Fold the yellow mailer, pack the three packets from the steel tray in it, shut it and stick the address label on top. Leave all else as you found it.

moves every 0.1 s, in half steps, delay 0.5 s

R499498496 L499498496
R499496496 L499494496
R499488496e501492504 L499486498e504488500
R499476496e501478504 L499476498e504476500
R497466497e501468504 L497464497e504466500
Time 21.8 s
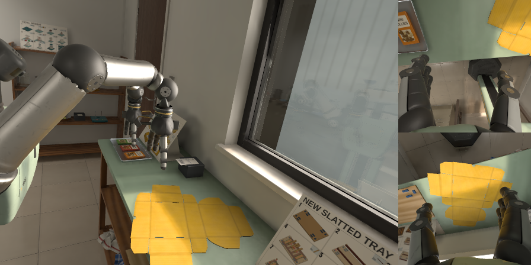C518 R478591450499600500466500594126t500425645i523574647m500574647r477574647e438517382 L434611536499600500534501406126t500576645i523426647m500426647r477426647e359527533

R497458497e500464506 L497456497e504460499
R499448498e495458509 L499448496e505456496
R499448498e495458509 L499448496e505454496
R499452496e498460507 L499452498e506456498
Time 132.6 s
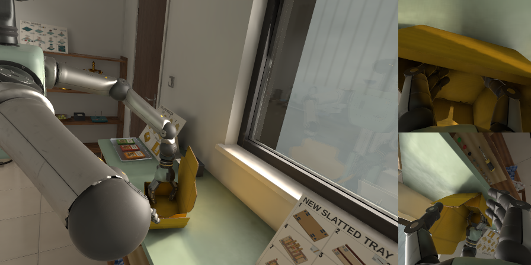C518 R472638417542580543409538519085t500448645i523552647m500551646r477551646e476555315 L482661491502598481593506537060t500540645i523462646m500462646r477462646e421551522

R500516504501500497500 Lt500508501
hold
R501502504
hold
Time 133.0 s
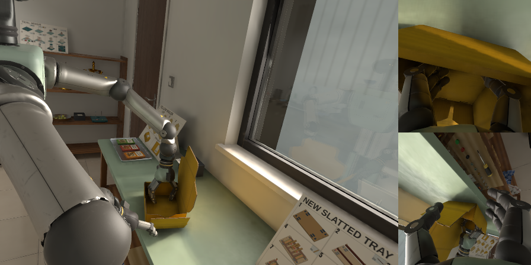C518 R472650415542578546409540515085t500448645i523552647m500551646r477551646e473562315 L483661491501598481593506537060t500539645i523461646m500462646r477462646e421551522

hold
hold
R502500506
R505500507 Li500513500
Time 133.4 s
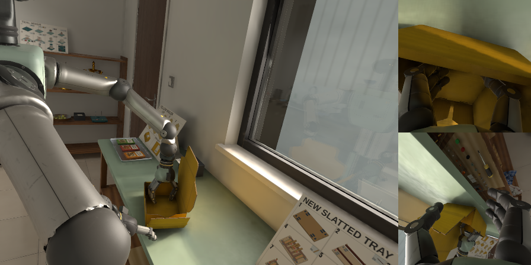C518 R472652416543578546410541515085t500448645i523552647m500551646r477551646e473564316 L483661491501598481593506537059t500539644i523461647m500462646r477462646e421551522

hold
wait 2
R499502524498498507500 L494536500t500508501
R498504544495498515500 L489536500i500513500
R497500553492502512500e542500559
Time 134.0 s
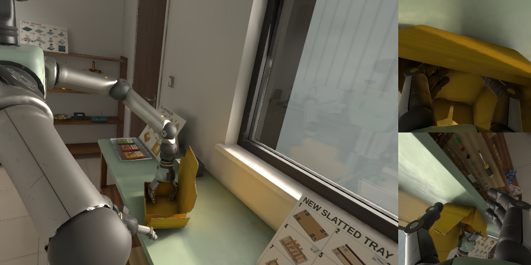C518 R472652416543578546410541515085t500448645i523552647m500551646r477551646e473564316 L483661491501598481593506537059t500539644i523461646m500462646r477462646e421551522

R493496554489504504500 Lt500505502i500511501
R492494550487506501500 L494536502t500504502
R496494538487508501500
R497498529488508498500e520538589 Lt500503501i500510501
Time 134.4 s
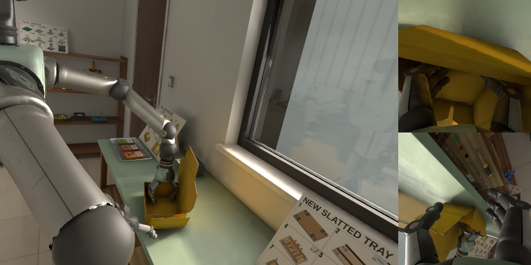C518 R472652420539580546408537514085t500448645i523552647m500551646r477551646e476564320 L482661491501598481593506537062t500541644i523463646m500462646r477462646e420551522

R497498525488508498500e515542597 Lt500503501
R497498525488508498500e510540612 Li500509501
R500498528488508498500e515520625 Lt500502501
R509496529488508498500e535460637
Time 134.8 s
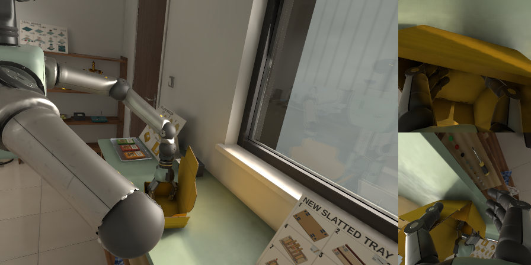C518 R470651430539584538408536515085t500448645i523552647m500551646r477551646e483569336 L482661491502598481593506537061t500541645i523463646m500462646r477462646e420551523

R522496524486506501500t500499500e535428615 Li500509502
R530496522484506502500e524436587 Li500508502
R526496522484506504500e513452566 Lt500502502
R533490528485498506500e511444545
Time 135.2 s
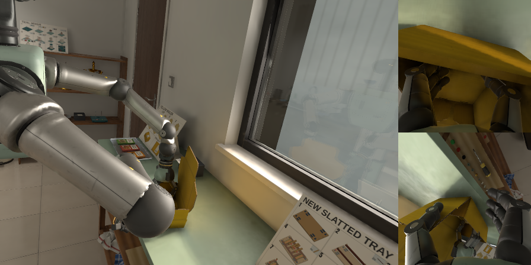C518 R469650435542585530409539517085t500448645i523552647m500551646r477551646e487575358 L482661491502598481593506537061t500541645i523463646m500462646r477462646e420551523

R538486537487490505500e516432530 Lt500502501
R533486545492482501500e509442529 Lt500502501i500508501
R522490550493476498500e505464524
R514500552494474513500e504482499
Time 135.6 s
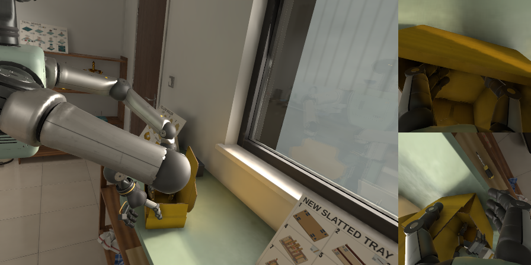C518 R474649440543588520410540517086t500447645i523552647m500551646r477551646e492562378 L482661491501598481593506537060t500540645i523463647m500462646r477462646e420551522

R511510554495478530500
R511512545495484536500r500496501
R511510532494490535500r500495501 Li500507501
R505500517494498539500i500499500r500494501 Lt500501500
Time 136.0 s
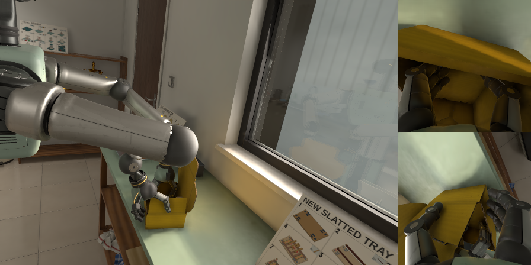C518 R480646448539590518408540503086t500447645i523552647m500551646r477554646e494551384 L482661491502598481593506538060t500540645i523463647m500462646r477462646e420551523

R499490509493504543500t500502501m500497501r500493501 Li500506501
R502486506492508544500t500504500r500497500
R504486505492510540500t500508500i500497500m500497500r500498500 Lt500501501
R501494504494506524500t500502500i500501500m500500499r500501500
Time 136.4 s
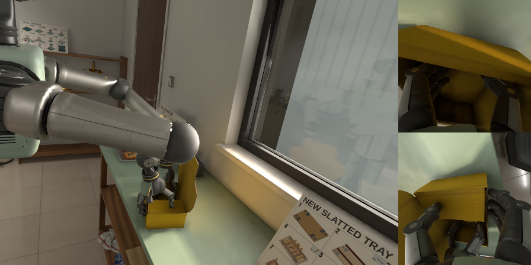C518 R481648456516597517402518490089t500446645i523552647m500553646r477555646e495550382 L482661491502598481592506538061t500540645i523463646m500462646r477462646e420551523

R500500500497502510500i500501500m500501500 Li500507502
Ri500501500
R499504498m500501500
Rt500502500i500498500m500498500r500499500
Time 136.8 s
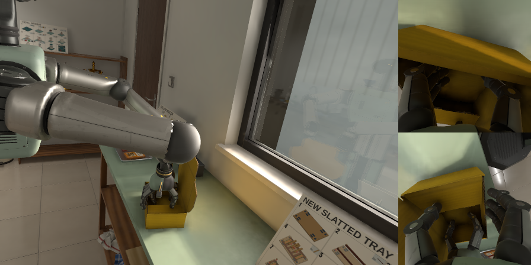C518 R481645458488599512401489494085t500447645i523550647m500550647r477550647e495549382 L482661491501598481592506538060t500540645i523462646m500462646r477462646e420551523

R505506502499506503500t500506500i500495500m500494500r500495500
R509506507496512501500t500509500i500492500m500491500r500492500
R512506508497514497500t500511500i500489500m500490500r500490500
R512508508496514491500t500509500i500495500m500495500r500496500 Li500506502
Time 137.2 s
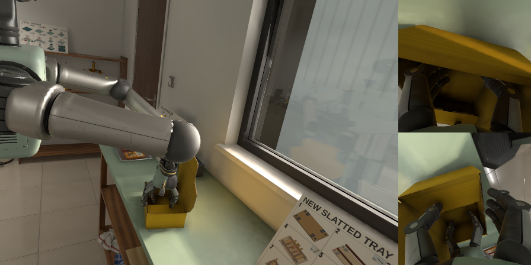C518 R481644458484598511401485495086t500447645i523551647m500551647r477551647e495549382 L482661491502598481592506538060t500540645i523462646m500462646r477462646e420551522

R511510506500512483500i500495500m500495500r500495500
R510510503500510474500t500497501i500498500m500498500r500498500
R508504499503514469500t500507499i500491499m500491499r500490499
R509498496506522465500t500517497i500488498m500488498r500487498
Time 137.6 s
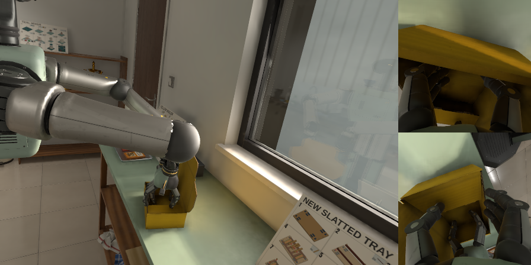C518 R483644459486598511401486501071t500454645i523543647m500543647r477544647e494549384 L482661491501598481592506538060t500540645i523462646m500462646r477462646e420551522

R513494490509538464500t500519497i500487499m500489499e500496504
R516494485516554464500t500496501i500503501m500505501r500504501e498502507 Lt500501502
R518496480524566469500i500508502r500508501e501504502
R520500475531572479500i500510502e499498503
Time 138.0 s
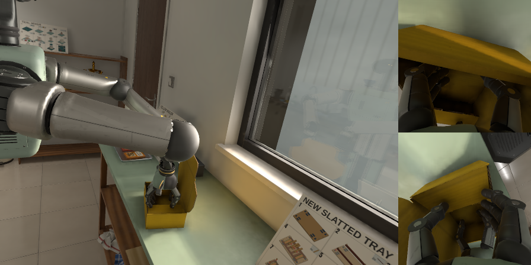C518 R485646460504599512401503511062t500458645i523539646m500538647r477539647e494549385 L482661491501598481592506538060t500540645i523462646m500462646r477462646e420551522

R521506477528568500500i500508501e502500484 Li500506502
R520514479518556523500i500505500 Lt500501501
R516522487499534548500i500503500
R510524498489510558500i500501500
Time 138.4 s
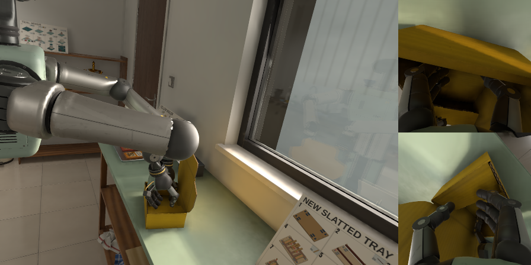C518 R489644457533593515415523547051t500466645i523534646m500535647r477535646e494549385 L482661491502598481592506538060t500540645i523462646m500462646r477462646e420551522

R501520508487486533500i500499500
R494518511488468498500i500498500 Li500506502
R492516507489462468500i500497500
R496516501490464452500i500497501 Lt500502500
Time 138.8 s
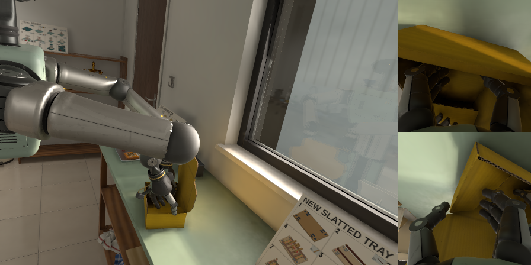C518 R492646452525596512440506579059t500461645i523542647m500538647r477538646e495550380 L482661491502598481592506538060t500539646i523462647m500462646r477462646e420551523

R504516499487464456500i500496501
R507516497484466465500i500495500e489500547
R509512494483468474500i500494500e490494540
R507510495484468481500i500493500
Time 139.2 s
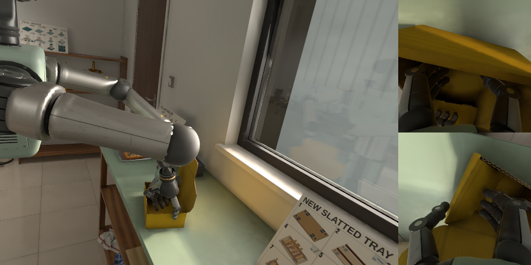C518 R492650454519598507427509568060t500460645i523542646m500538647r477538646e494551384 L483661491502598481592506538059t500539645i523462647m500462646r477462646e420551523

R506508493482468492500i500497500m500499500
R505510490478466500500t500510499i500494500m500497499r500497500 Li500504502
R502512488483472500500t500520497i500488499m500492499r500492499 Li500504501
Rt500529494i500483499m500488498r500487498
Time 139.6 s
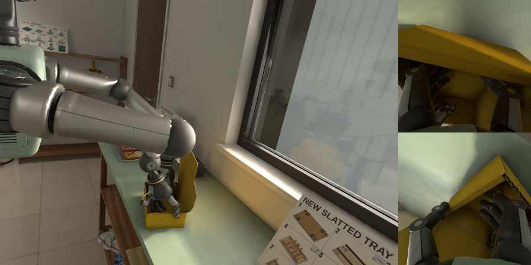C518 R493652453541591506419534547061t500459645i523543647m500538647r477538646e492550393 L482661491501598481592506538060t500540645i523462647m500462646r477462646e421551522

Rt500529494i500482499m500489499
Rt500521496i500484499m500496499r500496500
R496508501497494499500t500513498i500486500m500503501r500504501 Li500504502
R503504497503502497500t500507499i500488500m500507501r500507501
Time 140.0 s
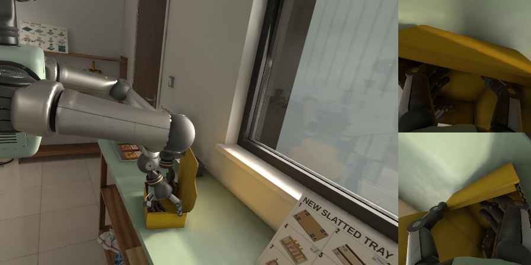C518 R494652452543590505414539531059t500458645i523546646m500535646r477535646e492549394 L482661491501598481592507538061t500540645i523463647m500462646r477462646e421551522

R510498494510512487500t500508500i500489500m500503501r500503501 Lt500501502
R512492493512510470500t500505500i500491500m500502501r500501501e491502527
R507486497508500456500t500501500i500492500r500501500e482504557
R503484503501488459500i500493500m500501500r500501500e475506562
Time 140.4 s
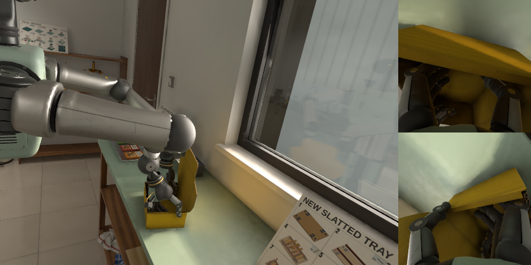C518 R494652452543590504413540531046t500463644i523545646m500527645r477527645e492549394 L482661491502598481592506538060t500540644i523462646m500462646r477462646e420551522

R503488507492480469500t500495501i500489500m500504500r500504500
R505496507486480486500t500492501i500491500m500507500r500507501
R506502504486484497500i500490500
R506502500i500489500r500504500
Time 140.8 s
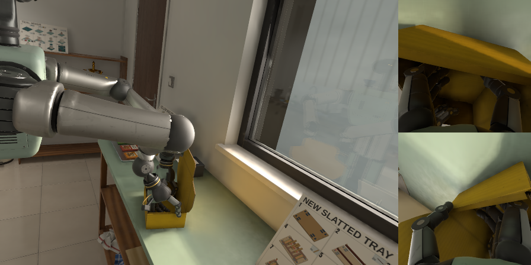C518 R496650451559580508424551540045t500468644i523545646m500531647r477531646e490550399 L483661491502598481592506538060t500539645i523462646m500462646r477462646e420551523

R505500496496496500500i500487500 Lt500502501
Ri500486499
Ri500485499 Lt500502500
R502500499500500500500i500484499 L502500499500500500500
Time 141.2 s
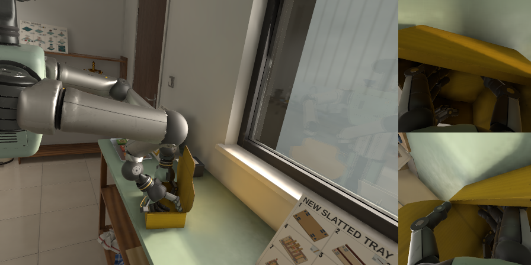C518 R496649453567573511427563527056t500462645i523544647m500537647r477537647e487550406 L483661491502598481592506538060t500539645i523462646m500462646r477462646e420551523

Ri500483499
Ri500487498 Li500502501
Ri500501500 L495502498t500499500i500499500
Ri500504500 Li500498500
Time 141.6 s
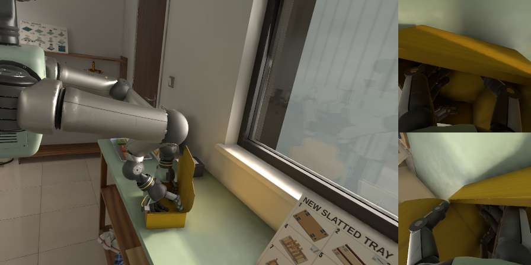C518 R496649453567574511426563526060t500460645i523544647m500538647r477538647e487550406 L483661491502598481592506538060t500539645i523462646m500462646r477462646e420551523

Ri500505500 Li500497500
Ri500505500 Li500496500
R497502499498498501500i500504500 L491512499
R497502497496496500500e498492507 L480530499497502499500i500495500
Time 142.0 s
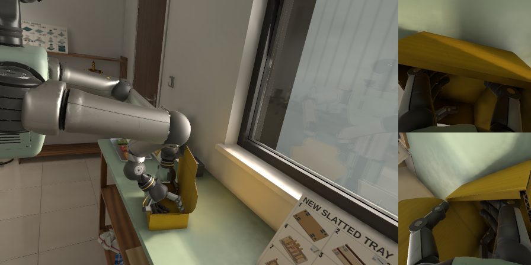C518 R496649453567574511426562526060t500460645i523531646m500538647r477538647e487550405 L483661491501598481592506538061t500541645i523465647m500462646r477462646e420551523

R499504496493496503500e498486507 L474540500496502500500i500495500
R501512497491496510500 L477542501i500494501
R501520497493496514500i500501501 Lt500497500i500491502
R502520495493494514500 Lt500495500i500490503
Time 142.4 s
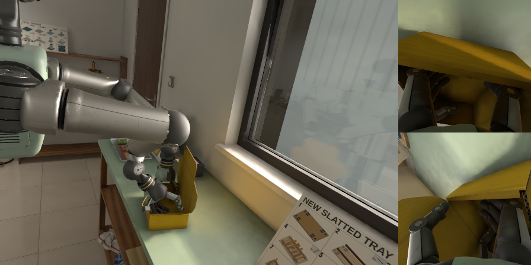C518 R496649453566574511426563525060t500460645i523536646m500538647r477538647e487550405 L483661491502598480592506538060t500540645i523465646m500462646r477462646e420551523

R500516496494496511500 Li500489504
R500516494495498510500i500502500 Lt500495500i500489504
R500520494495498510500t500502500 Lt500495501i500488505
R502524493495498510500 Lt500494501i500487505
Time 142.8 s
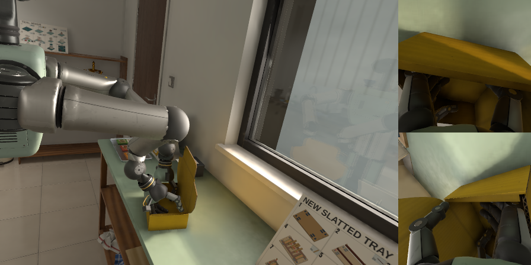C518 R496651453562578509422560520060t500460645i523537646m500538647r477538647e488547405 L482662491504598479592504538063t500543645i523467644m500462646r477462646e419552524

R502526493496498512500t500505500 Lt500493501i500486505
R502528493496498512500 Li500484505
R503528492495500510500t500508501i500504500 Lt500492501i500483505
Rt500509501 Li500482505
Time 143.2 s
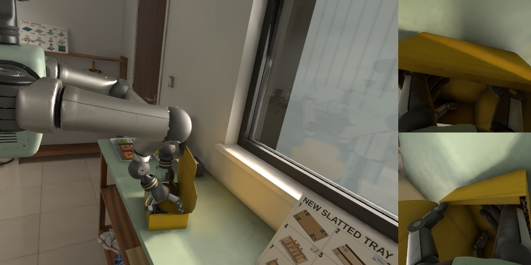C518 R496652453557581508419556517063t500457645i523536647m500538647r477538647e489547402 L482662491504598479592504538063t500542644i523466644m500462646r477462646e419552524

R503528490t500510502 Lt500491500i500481504
Rt500511502i500504500 Lt500491500i500480504
Rt500512502 Lt500490500i500479504
R505518491501500508500t500513502 L483534500498500501500t500494500i500474503m500496501r500496501
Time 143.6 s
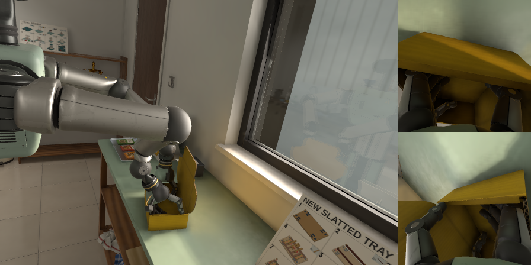C518 R495653453556583508417554515065t500455644i523537647m500538647r477538647e489547402 L482661491503598480592505538063t500542645i523467645m500462646r477462646e420552523

R510500494505502507500t500514502 L491520495498496501500t500499500i500469501m500493500r500492500
R508476499516510507500t500514501 L499506492498492501500t500507500i500463499m500490500r500490500
R495450504533522508500 L496498491t500514500i500458496m500489500r500489500
R479430502539524517500i500498500e527458433 L495480493t500520500i500479495m500489500r500489500
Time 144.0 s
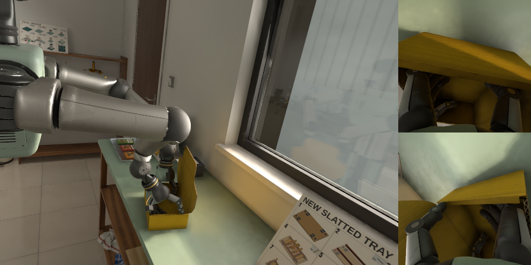C518 R495653453556582507418555515065t500455644i523538647m500538647r477538647e489547403 L483661491503598480593505538061t500541645i523466646m500462646r477462646e420552523

R470422495526514528500t500496500i500497500 L492452497t500521499i500496498
R471432488512498532500t500492499 L495426498t500518498
R484454482508482525500 L496414500t500514497i500502499
R499466475505468519500 L493424503500494500500i500502499
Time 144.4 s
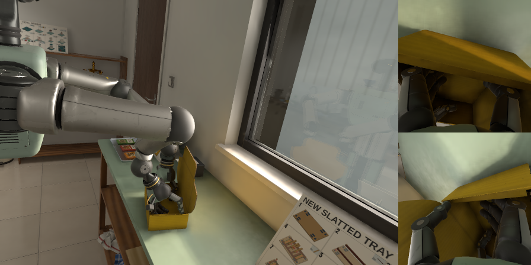C518 R496648454556582513419551528053t500467646i523541647m500538647r477538647e491544397 L483661491502598480591507541071t500541645i523438647m500452647r477453647e420551523

R507464463504456522500t500497500 L485454510503484503500i500502499
R508454454505446524500 L468476523507466506500t500503499i500502499
R506448450508438527500 L447476536510444509500t500496501i500500501m500501500r500501500
R502446452508438527500 L433470548514428509500t500489502i500501501m500503501r500503501e457488543
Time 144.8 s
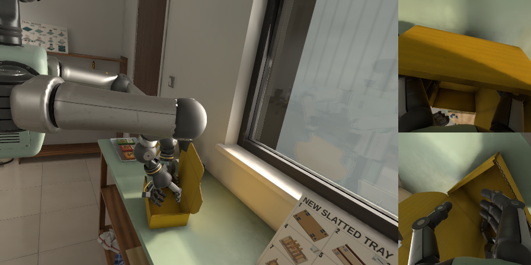C518 R491634452539589524411530535057t500463645i523539647m500538647r477538647e496535379 L482647490503598479591506541096t500560645i523439647m500445647r477445647e417543528

R504446455510440526500e475480420 L427468555517422510500t500486502i500503501m500505501r500505501e456482541
R504454462507448523500 L425472560514422509500t500486501i500506500m500505500r500505500e455488537
R504464473505460519500 L425478560510426509500i500504500m500504500r500504500e452482536
R501480480503472514500 L418488565506430509500t500506499i500499499m500496499r500496499e442476538
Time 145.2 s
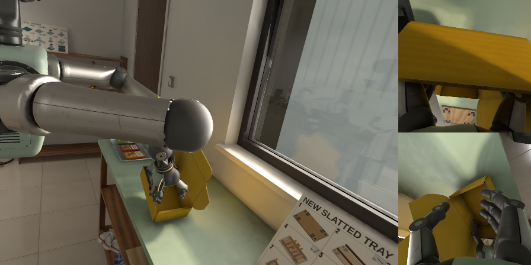C518 R492625443512592537401513499060t500461645i523538647m500538647r477538647e494530348 L476639495504599485577506563099t500562644i523443646m500445647r477445647e411540535

R499490492 L413494569502432506500i500498500e425484545
L417500563501440502500t500508499m500495500e420498542
L437500546500458500500
L462500528500476500500
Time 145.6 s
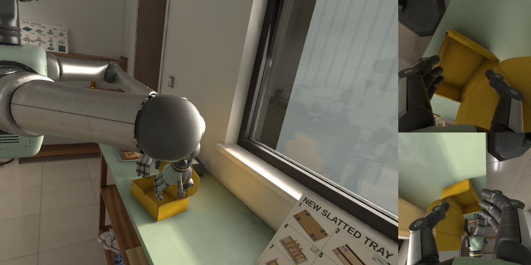C518 R493615435482589542407498463060t500461645i523538647m500538647r477538647e490526336 L460633507503600498531501595080t500548646i523447647m500450647r477450647e400536544

hold
L497500499501498502500
hold
hold
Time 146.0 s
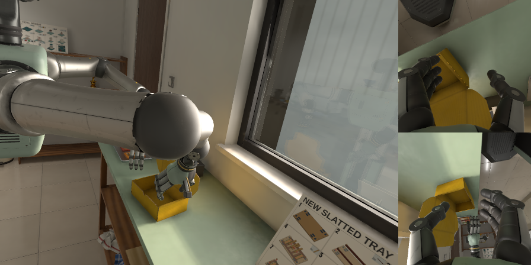C518 R492613434477588541409496458060t500461645i523538647m500538647r477538647e490526335 L444633520502600500488500599093t500556645i523445647m500445647r477446646e383534552

hold
hold
R495498498 L496498500
R494498496 L494498500
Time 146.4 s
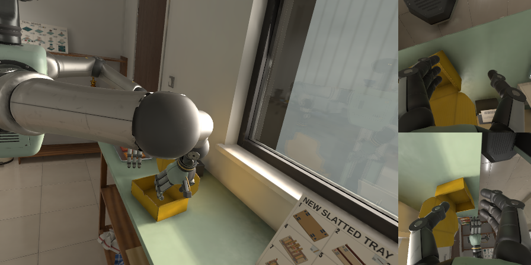C518 R493614434477588541409496458060t500461645i523538647m500538647r477538647e490526336 L443633522501600500484500599094t500556645i523445647m500445647r477446646e381534553

R496498495 L494498500
hold
hold
hold
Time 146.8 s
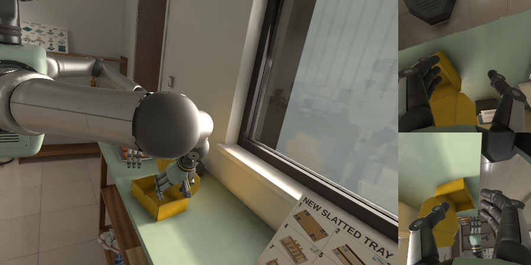C518 R492613434477588541409496458060t500461645i523538647m500538647r477538647e490526335 L442633522501600500484500599094t500556645i523445647m500445647r477446646e381534553

hold
hold
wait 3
B501508491
B504522475
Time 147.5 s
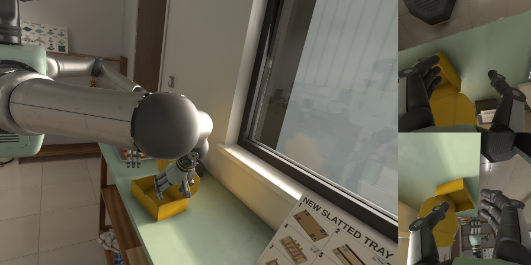C518 R492613433477588541409496458060t500461645i523538647m500538647r477538647e489526335 L442633522501600500484500599094t500556645i523445647m500445647r477446646e381534553

B507537457
B509547446
B510552441
B510550443
R499500496 B508540453
L500496494500500500500 B505526469
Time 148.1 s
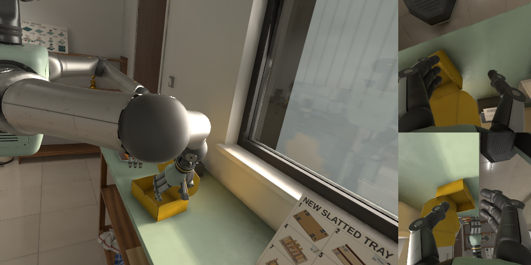C518 R491613431480588543407496464060t500461645i523538647m500538647r477538647e481526335 L447632523501600501491499600094t500556645i523445647m500445647r477446646e388534560

hold
hold
L497496493
hold
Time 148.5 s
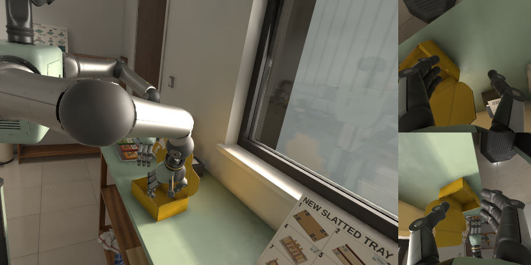C518 R486613434487589545402496480060t500461645i523538647m500538647r477538647e461526337 L457633531501600499507501600094t500556645i523445647m500445647r477446646e406534574

hold
hold
hold
hold
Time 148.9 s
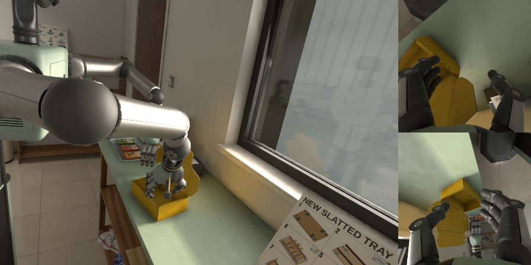C518 R486613431488588546402496482060t500461645i523538647m500538647r477538647e458526337 L459632529501600500510500600094t500556645i523445647m500445647r477446646e408534576

hold
hold
hold
hold
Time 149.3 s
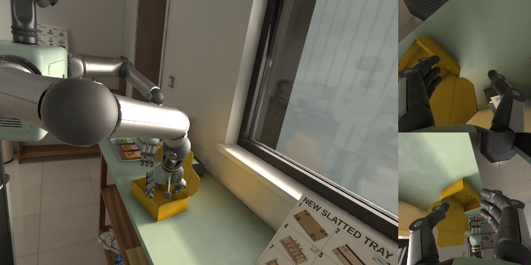C518 R486613432488588545402496482060t500461645i523538647m500538647r477538647e459526337 L459633531501600499509501600094t500556645i523445647m500445647r477446646e408534576

hold
hold
hold
R508490503504500500500 L488502518500494500500
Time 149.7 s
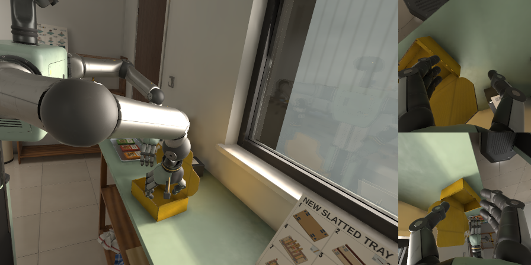C518 R486613432488588546402496482060t500461645i523538647m500538647r477538647e458526337 L459633530501600500509500600094t500556645i523445647m500445647r477446646e408534576

R520482507509498501500 L476506542500488500500
R533470513516498502500 L458512573500480500500
R544460519523496504500 L445516599500472500500
R554454522527496504500 L435520614500468500500
R558450522527496504500 L433522619500468500500e403502536
